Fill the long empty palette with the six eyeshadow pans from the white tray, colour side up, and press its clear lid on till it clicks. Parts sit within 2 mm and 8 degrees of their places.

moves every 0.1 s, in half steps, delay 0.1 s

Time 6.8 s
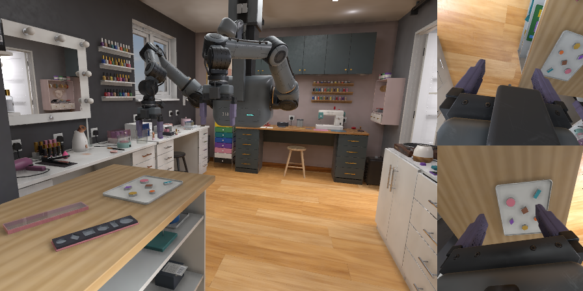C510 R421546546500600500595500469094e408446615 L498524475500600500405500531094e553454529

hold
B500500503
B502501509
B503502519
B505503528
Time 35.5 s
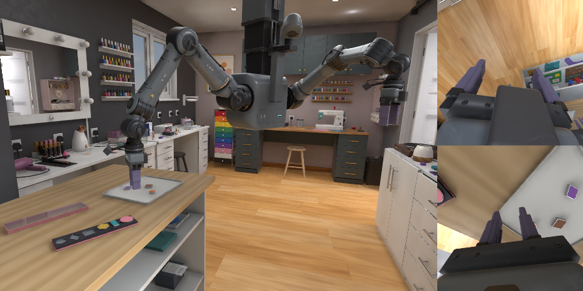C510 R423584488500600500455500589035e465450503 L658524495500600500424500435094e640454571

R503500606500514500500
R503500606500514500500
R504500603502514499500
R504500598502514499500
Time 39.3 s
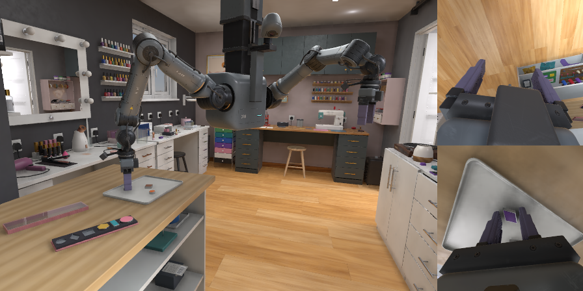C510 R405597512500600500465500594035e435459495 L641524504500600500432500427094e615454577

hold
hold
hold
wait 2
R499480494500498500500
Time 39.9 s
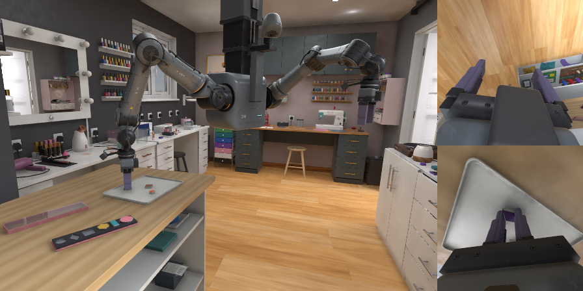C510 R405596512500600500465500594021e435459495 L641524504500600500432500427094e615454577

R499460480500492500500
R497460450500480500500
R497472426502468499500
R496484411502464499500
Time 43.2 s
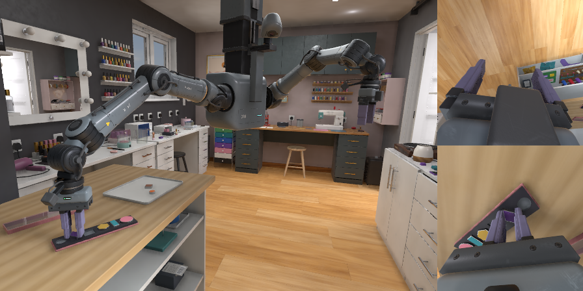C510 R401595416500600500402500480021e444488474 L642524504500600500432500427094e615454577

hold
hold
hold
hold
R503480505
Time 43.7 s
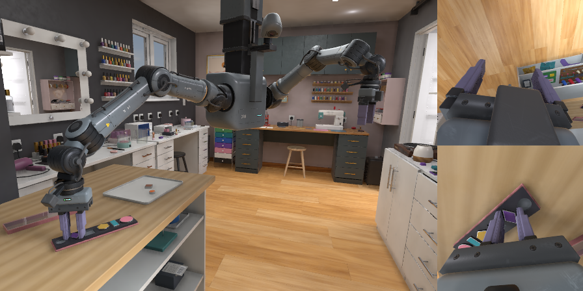C510 R401596416500600500402500480027e444488474 L641524504500600500432500427094e615454577

R505460515
R512454541500502500500
R516464572500504500516
R519480593500506500500e529426513
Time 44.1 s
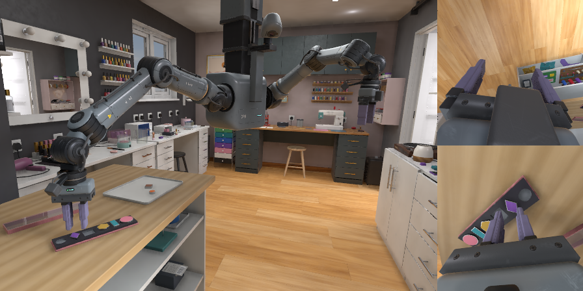C510 R403588422500600500402500481027e448473476 L641524504500600500432500427094e616454577

R523492600
R524498602502504499500
R526500601502504499500
R524500602502504499500
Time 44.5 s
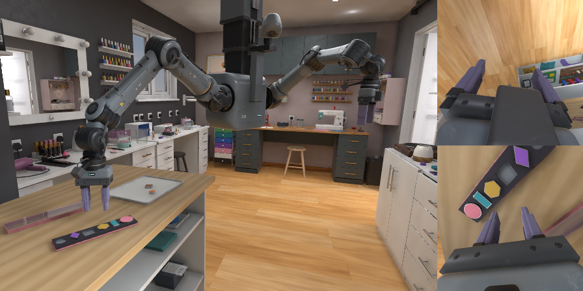C510 R408586444500600499401500485043e454461479 L641524504500600500432500427094e615454577

R523500600502504499500
R523500600502504499500
R525500599502504499500
R525500599500506500500e512484505
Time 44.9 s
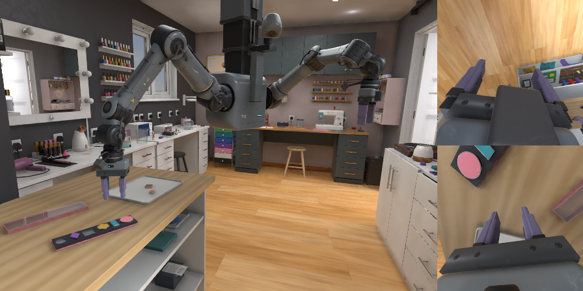C510 R413586467500600500401500488043e457454482 L641524504500600500432500427094e615454577

R524500602
R523500600502504499500
R523502600502504499500
R523502600500504500500
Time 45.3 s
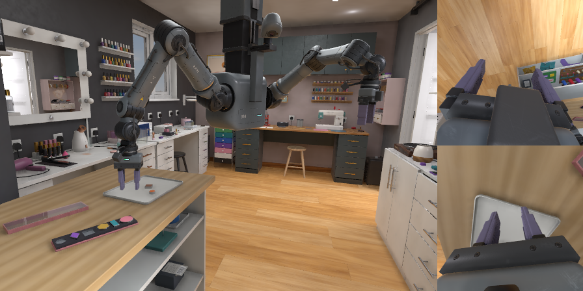C510 R418586489500600500400500491043e458452483 L641524504500600500432500427094e615454577

R525500599500506500500
R523500596
R520502586502504499500
R516504564502504499500
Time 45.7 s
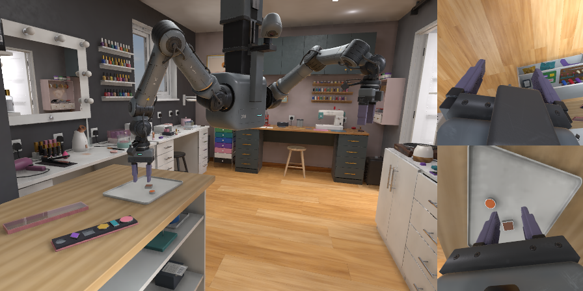C510 R423586511500600500400500494043e454454484 L641524504500600500432500427094e616454577

R510506542
R504504522500502500500
hold
hold
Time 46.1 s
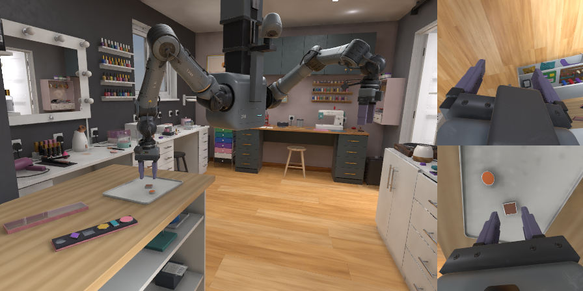C510 R425587519500600500400500496043e451456485 L641524504500600500432500427094e615454577

hold
R498522501
R499542503
R501544502
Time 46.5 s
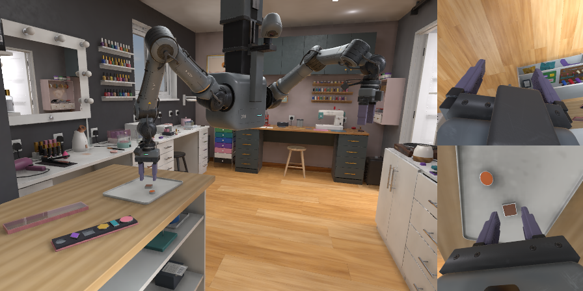C510 R425592519500600500400500497043e448460484 L641524504500600500431500427094e615454577

R500534500
R500520500
hold
hold
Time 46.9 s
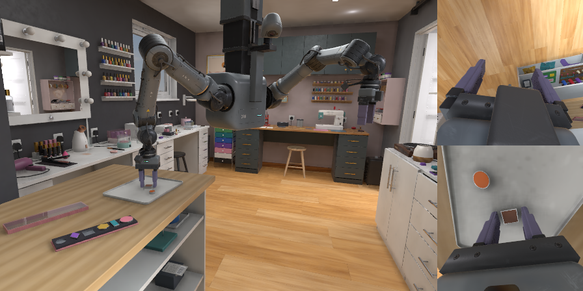C510 R425597519500600500400500497043e445464483 L641524504500600500432500427094e615454577

R500498500500500500483
R500500500
hold
hold
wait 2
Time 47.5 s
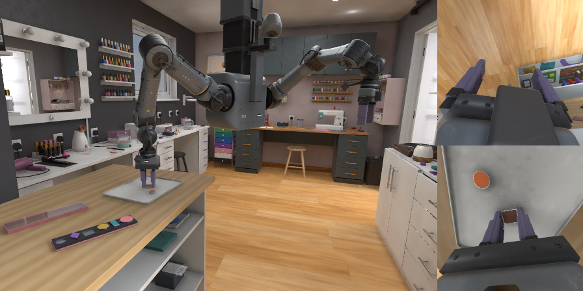C510 R425597519500600500400500497029e445464483 L641524504500600500432500427094e615454577

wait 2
R498478492500502500500
R496458478500506500500
R489460447500514500500
R485472416500522500500
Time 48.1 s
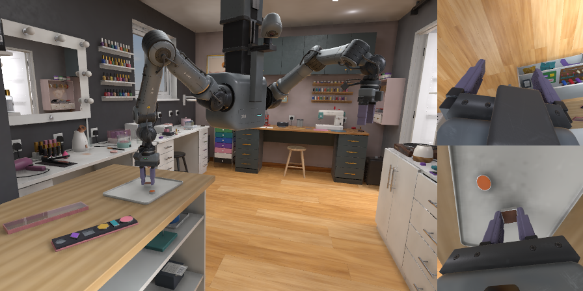C510 R424591515500600500400500500029e451456484 L641524504500600500432500427094e615454577

R481484400500524500500e538472499
R481494395500524500500
R481498395500526500500
R481498394500526500500
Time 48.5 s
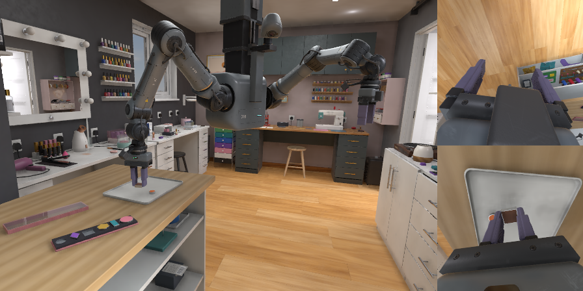C510 R420588493500600500402500519029e456452484 L641524504500600500432500427094e615454577

R481500394500524500500
R481502394500524500500
R481500394498526501500
R481500394498526501500
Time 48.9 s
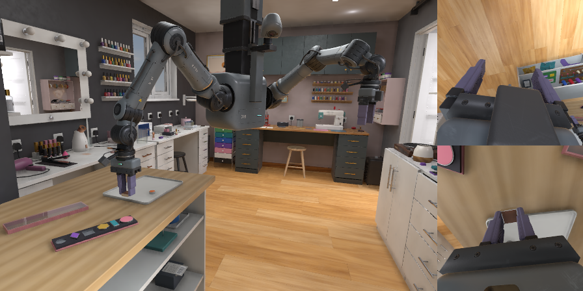C510 R416588469500600501407500537029e454454484 L641524504500600500432500427094e615454577

R481500394500524500500
R481500394500524500500
R481500395498524501500
R481502395498524501500
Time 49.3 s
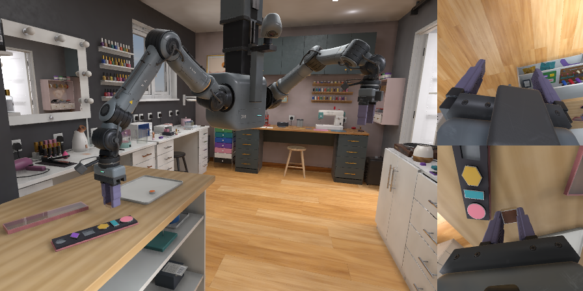C510 R412588446501600501416500555029e449461482 L641524504500600500432500427094e615454577

R481506400500526500500
R482512411500524500500
R489520436499522503500
R494526465499518503500
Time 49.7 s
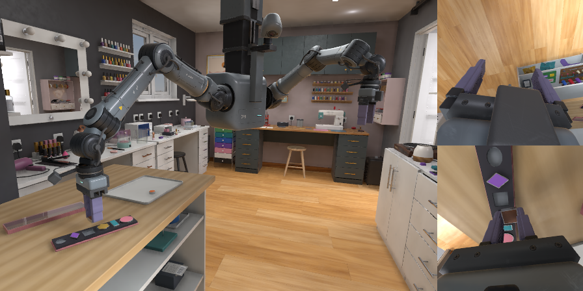C510 R408590425501600501428500569029e445474478 L641524504500600500432500427094e615454577

R498518487498510501500
R499506498
hold
hold
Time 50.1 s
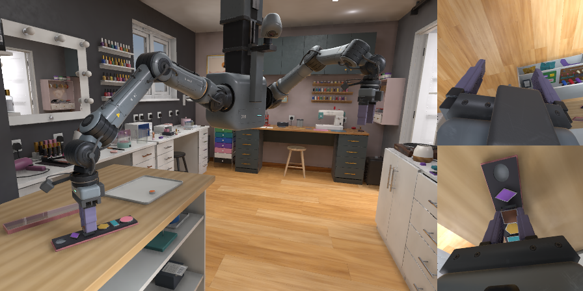C510 R408593422500600500433500574029e444476477 L641524504500600500432500427094e615454577

hold
R500504500
R499508498500498500500
R500510500
R500510500
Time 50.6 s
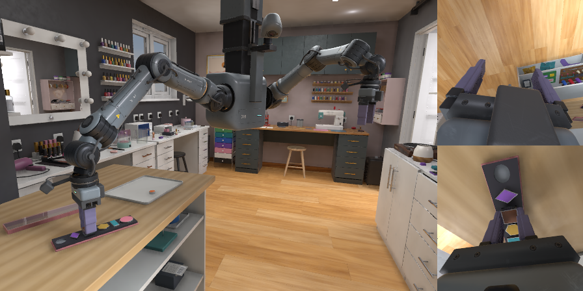C510 R408594422500600500432500574029e444478477 L641524504500600500432500427094e615454577

R500508500
R500508500500500500506
hold
hold
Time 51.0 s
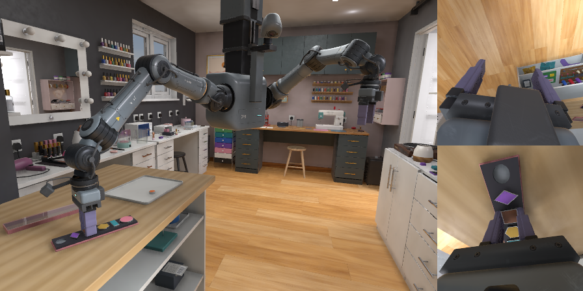C510 R408596422500600500432500574029e444479477 L641524504500600500432500427094e615454577

hold
hold
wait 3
R502478504
R505458515
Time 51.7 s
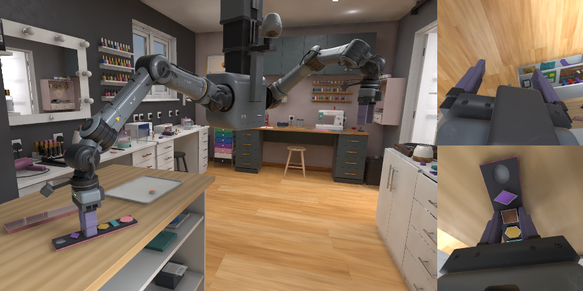C510 R408595422500600500432500574035e444477477 L641524504500600500432500427094e615454577

R514456542e520436513
R523466573500500500503
R528480591
R531492598502502499500
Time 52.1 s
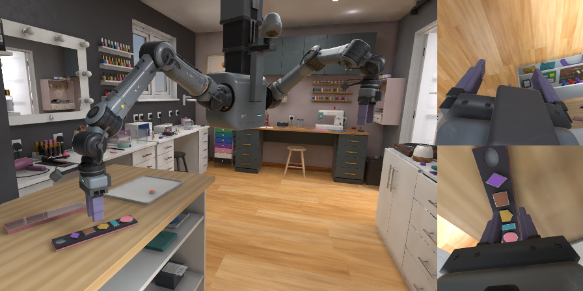C510 R411587434500600499432500574035e449462482 L642524504500600500432500427094e616454577

R532498600
R532500600
R532502600
R531500598e517468516
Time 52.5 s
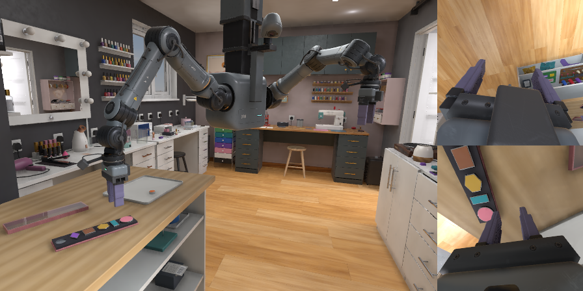C510 R418586456500600500433500574038e451452487 L641524504500600500432500427094e615454577

R533500598e516472514
R531500598e512476516
R532500600e508480516
R531500598e504484513
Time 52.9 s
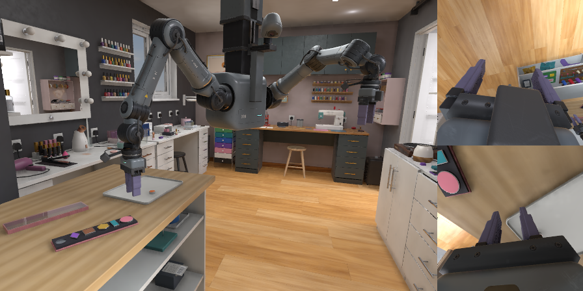C510 R425586478500600500433500574038e454446491 L641524504500600500432500427094e615454577

R529502595e500490509
R527502585e496496506
R520504564e495500503
R514506542500502500500
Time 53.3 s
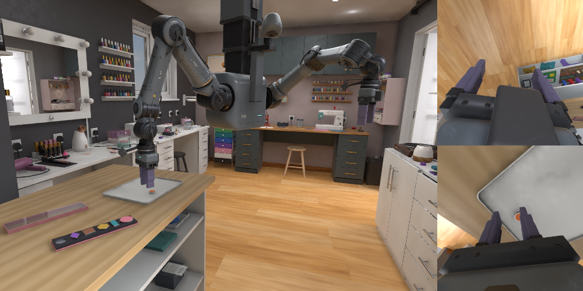C510 R432587498500600500433500574038e454445492 L641524504500600500432500427094e616454577

R506504521
hold
R500500500
hold
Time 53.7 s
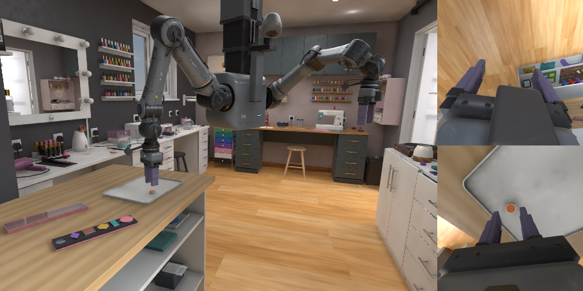C510 R433587502500600500434500575038e453445492 L641524504500600500432500427094e616454577

R500504500
R501522502
R499540503
R499542503
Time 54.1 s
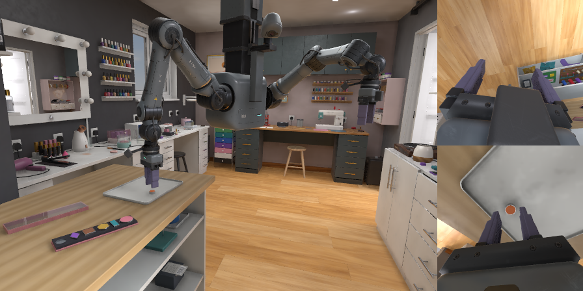C510 R433592502500600500434500575038e450449491 L641524504500600500432500427094e615454577

R500534500
R500518500
hold
R500500500
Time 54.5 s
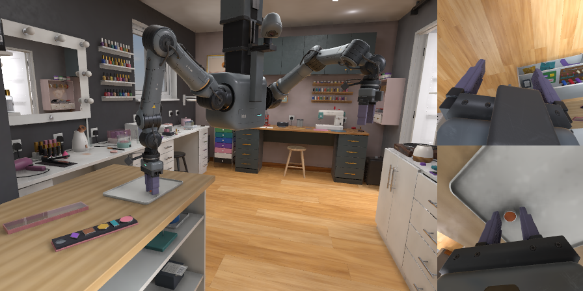C510 R433597502500600500434500575038e447454489 L641524504500600500432500427094e616454577

R500500500500500500484
hold
hold
hold
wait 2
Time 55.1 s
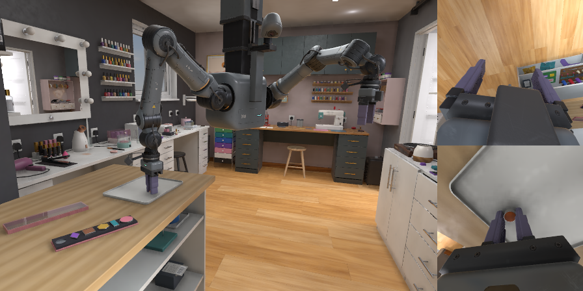C510 R433597502500600500434500575023e447454489 L641524504500600500432500427094e616454577

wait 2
R497482495
R494462483
R483460457
R472470431
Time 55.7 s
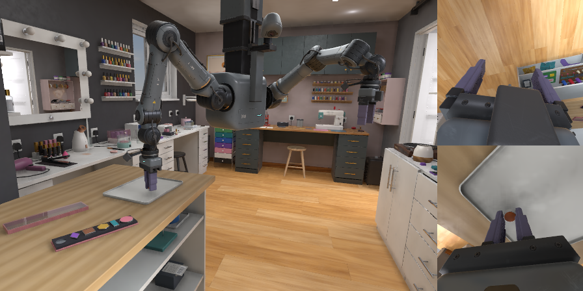C510 R431590497500600500434500575023e451448491 L641524504500600500432500427094e616454577

R464482415
R462492410500498500500
R462498410
R462500410
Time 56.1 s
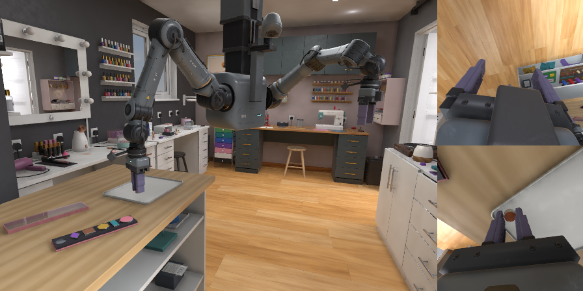C510 R423588478500600500433500574023e452448490 L641524504500600500432500427094e615454577

R464500409
R464500409e490530480
R461500408e489534479
R461500408e486538480
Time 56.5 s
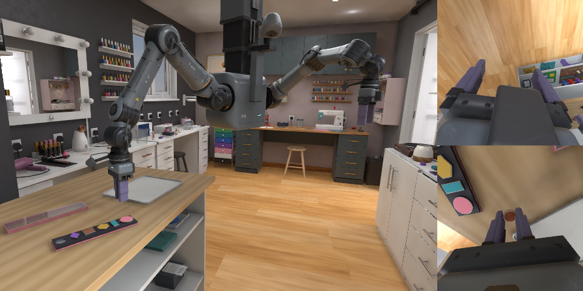C510 R414588458500600500433500574023e449455486 L642524504500600500432500427094e616454577

R462500410
R462500410
R464500409
R462500410500498500500
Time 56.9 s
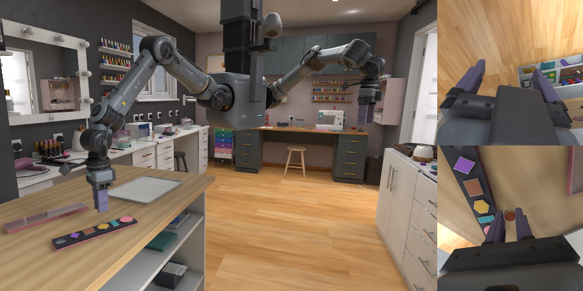C510 R406588437500600500433500574023e445465482 L641524504500600500432500427094e616454577

R462502410
R464504409
R465508412
R469512424
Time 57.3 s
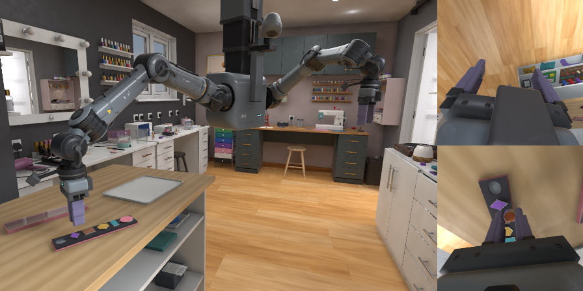C510 R398589417501600501432500574023e442483477 L641524504500600500432500427094e616454577

R477520449
R487524473
R495516489
hold
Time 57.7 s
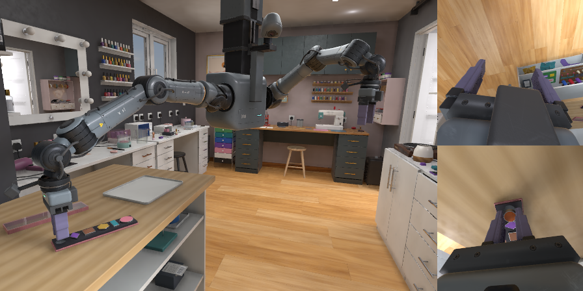C510 R395593410501600501432500574023e441496475 L641524504500600500431500427094e615454577

hold
hold
R500502500
R500506500
R498508501
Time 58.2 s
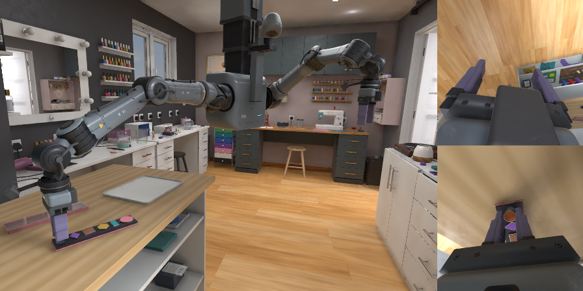C510 R395593410500600500432500574023e441497475 L641524504500600500432500427094e616454577

R500510500
R500510500
R500510500
R500508500500500500506
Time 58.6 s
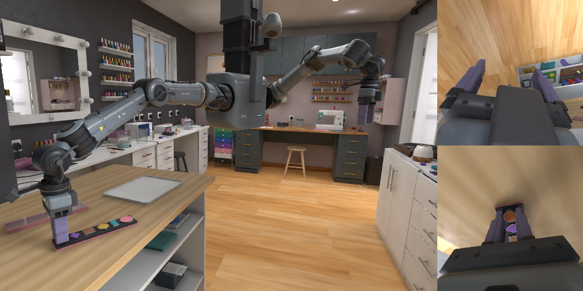C510 R395595410500600500432500574023e441499475 L641524504500600500432500427094e616454577

hold
R499502498
hold
R502500499
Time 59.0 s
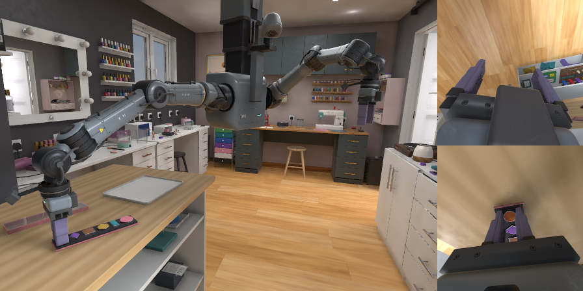C510 R395596410500600501432500574029e441499475 L641524504500600500431500427094e616454577

hold
hold
hold
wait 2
R500480500
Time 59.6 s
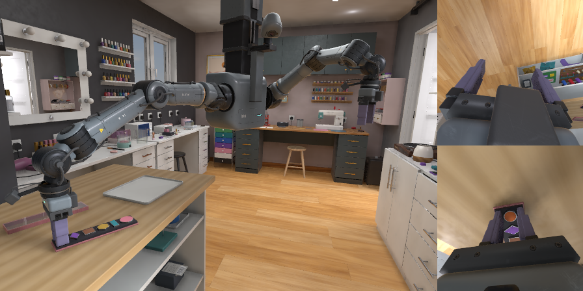C510 R395596410500600500432500574029e441499475 L641524504500600500432500427094e616454577

R496458502497498504500
R479452512494496505500
R458460532493496508500e492438515
R444470545491496509540
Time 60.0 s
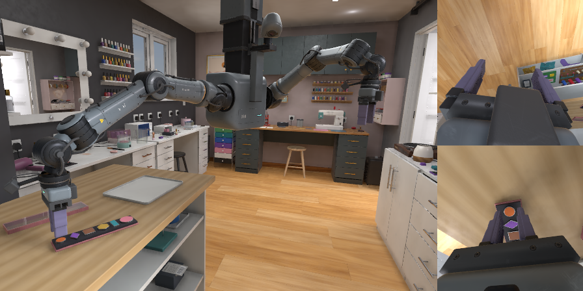C510 R392588412497600497431500572029e440487477 L642524504500600500432500427094e616454577

R428480554490494512540
R418492561488494512540
R415498567487494513540
R414500565487494513533
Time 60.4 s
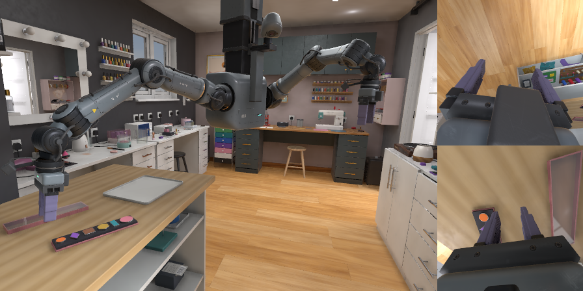C510 R375584424489599488428500569055e436479483 L641524504500600500431500427094e616454577

R417502562487494513500
R426504557487492511500
R444508541489494510500
R467512523491496509500
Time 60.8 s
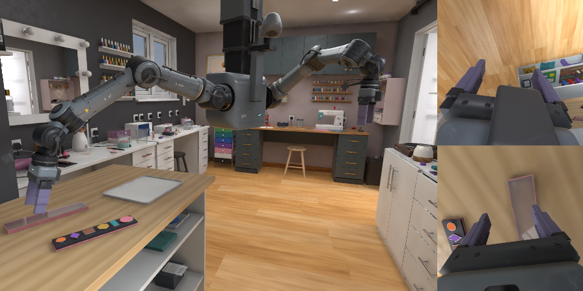C510 R358585437481596478424500565081e431481487 L641524504500600500431500427094e616454577

R485508510494498505500
hold
hold
hold
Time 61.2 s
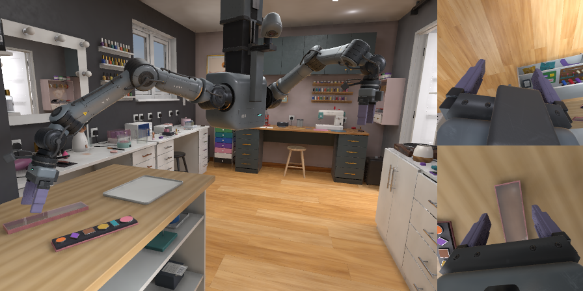C510 R355586439478594474423500564081e430482488 L641524504500600500432500427094e616454577

R512508514
R521516530
R526530534
R524542530
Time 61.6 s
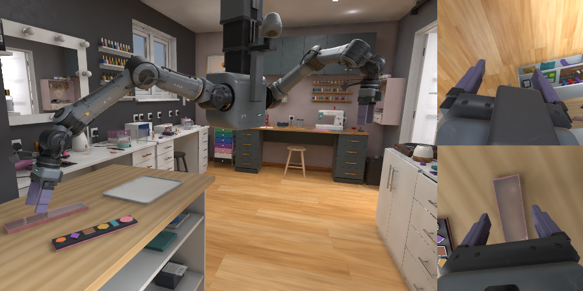C510 R358589443478594474424500564081e431479488 L641524504500600500432500427094e616454577

R514544520
R505534506
R500518500
R500506500
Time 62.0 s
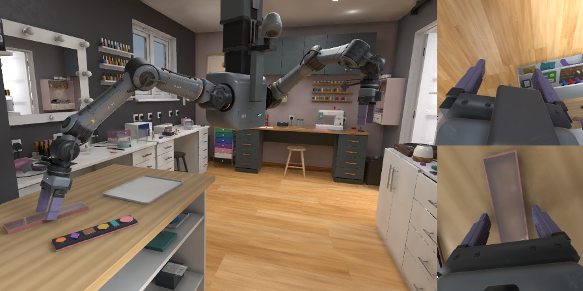C510 R361597446478594474424500564081e431483487 L641524504500600500432500427094e616454577

hold
R500498500500500500469
hold
R500500500
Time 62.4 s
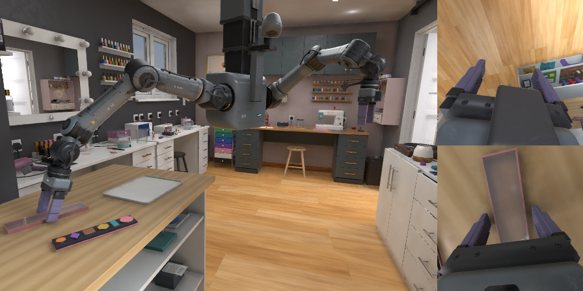C510 R361597446478594474424500564078e431482487 L641524504500600500432500427094e616454577

hold
hold
hold
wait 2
R504480498
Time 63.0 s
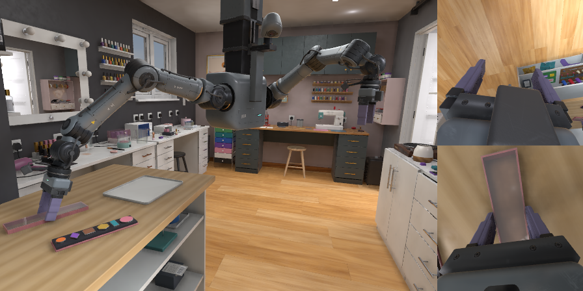C510 R361597446478594474424500564058e431483487 L641524504500600500432500427094e616454577

R513462494500502500500
R536458482500504500500
R564466471500504500500
R581480464502506499500
